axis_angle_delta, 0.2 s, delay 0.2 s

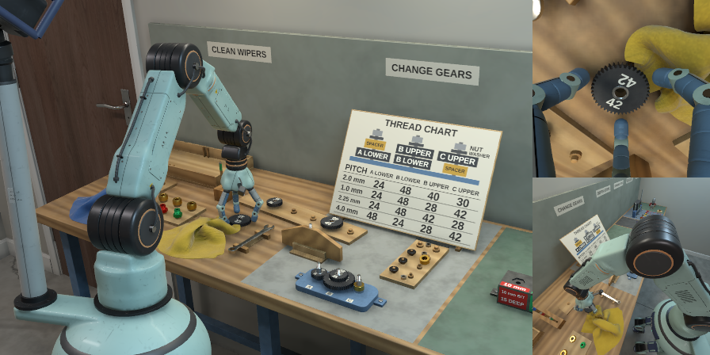R 475 -63 23, -3 3 -100, 6 100 3, 73, tips 0 -45 147, 38 22 147, -39 22 147. Base. Camera -1067 -644 863, 87 28 -40, 27 -96 -7

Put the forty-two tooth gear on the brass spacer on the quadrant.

position: 0.0 0.0 -0.7; rotation: -0.26 -0.77 -0.58 0.9; gripper: 7.1; thumb: 0.0 0.3 0.0; index: -0.2 -0.2 0.0; middle: 0.3 -0.1 0.0
base: 0.0 0.0 0.0
